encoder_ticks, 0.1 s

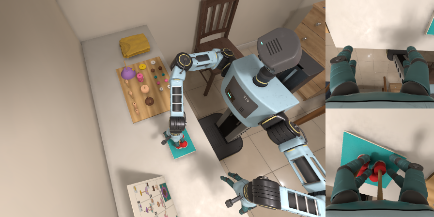R joints 106 8 -109 79 -73 75 -45, 494 22 56, 5 2 -100, 37 -93 0, 40, tips 19 -28 131, 19 28 131, -19 25 129, -19 -26 130. L joints 123 80 -95 113 -73 113 -54, 377 362 211, 0 0 -100, 0 -100 0, 112, tips 19 66 131, 19 -66 131, -19 -66 131, -19 66 131. Torso joints 581. Base. Camera 635 244 945, -16 -43 -89, -92 39 -2
3249,2136,813,2945,1212,2907,1542,40,19,-28,131,19,28,131,-19,25,129,-19,-26,130,3447,2960,965,3334,1213,3330,1433,112,19,66,131,19,-66,131,-19,-66,131,-19,66,131,581,0,0,2048

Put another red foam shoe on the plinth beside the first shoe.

3284,2141,840,2938,1237,2949,1533,40,19,-28,131,19,28,131,-19,27,130,-19,-28,131,3448,2961,965,3335,1213,3330,1433,112,19,66,131,19,-66,131,-19,-66,131,-19,66,131,581,0,0,2048
